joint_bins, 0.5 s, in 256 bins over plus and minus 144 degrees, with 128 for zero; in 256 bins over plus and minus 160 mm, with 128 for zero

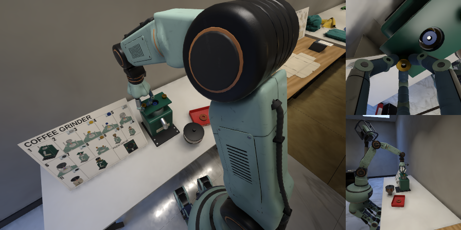R joints -20 18 90 -4 62 169, 467 163 995, 0 0 -100, -85 -53 0, 19, tips 0 -17 146, 15 9 146, -15 9 146. Torso joints 213. Base. Head -22 53. Camera 44 182 1452, 55 -22 -80, -37 -93 0

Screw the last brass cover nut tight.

128 128 128 128 128 119 54 128 112 134 146 138 136 110 139 136 128 128 128 128 128 128
